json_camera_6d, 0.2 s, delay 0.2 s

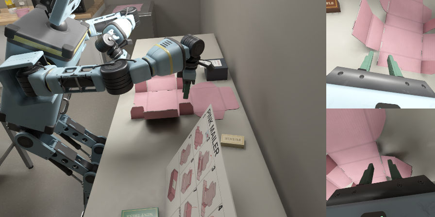R 93 -66 1089, -7 82 57, 0 57 -82, 40. L -132 -178 1294, 67 61 43, 1 57 -82, 40. Base. Camera 1537, -9 -82 -57
{"right": {"position": [0.093, -0.066, 1.089], "rotation": [0.997, 0.061, 0.040, -0.003, 0.575, -0.818], "gripper": 0.040}, "left": {"position": [-0.132, -0.178, 1.294], "rotation": [0.745, -0.551, -0.377, 0.005, 0.569, -0.822], "gripper": 0.040}, "base": [0.000, 0.000, 0.000]}

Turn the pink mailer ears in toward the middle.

{"right": {"position": [0.100, -0.045, 1.106], "rotation": [0.997, 0.069, 0.046, -0.002, 0.574, -0.819], "gripper": 0.040}, "left": {"position": [-0.135, -0.154, 1.308], "rotation": [0.699, -0.589, -0.406, 0.005, 0.571, -0.821], "gripper": 0.040}, "base": [0.000, 0.000, 0.000]}
